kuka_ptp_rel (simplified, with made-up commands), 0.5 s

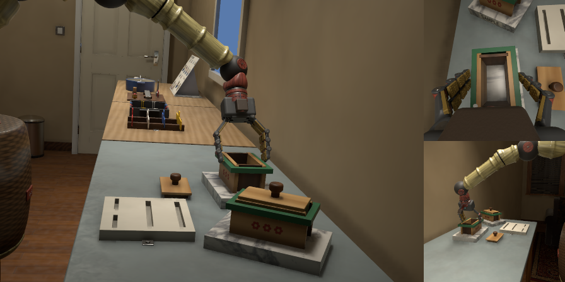R joints -11 36 43 45 -37 62 115, 777 -10 104, 10 -52 -85, -99 -11 -5, 115. Torso joints 281. Camera 501 -1336 439, 13 97 -21, 99 -12 8

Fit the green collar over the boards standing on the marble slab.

PTP_REL {A1 0.17, A2 -0.05, A3 0.29, A4 0.13, A5 0.17, A6 -0.79, A7 0.16}
GRIP(103.0)
